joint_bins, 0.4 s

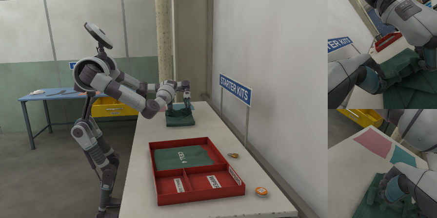R joints 71 0 -64 82 55 -85 -19, 605 270 893, -2 -25 -97, 5 97 -25, 0, tips 24 50 152, 31 70 155, 5 69 154. L joints 64 38 -35 67 100 -83 -78, 768 276 893, 1 -25 -97, -5 97 -25, 0, tips 24 -52 151, 30 -73 154, 6 -67 153. Torso joints 510. Base. Camera 495 -1812 1539, 2 96 -29, 100 -4 -4

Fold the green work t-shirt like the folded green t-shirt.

126 127 126 125 126 131 126 0 128 129 128 128 128 128 128 128 128 126 127 128 123 130 129 122 0 128 128 128 128 128 128 128 128 128 128 128 128 128
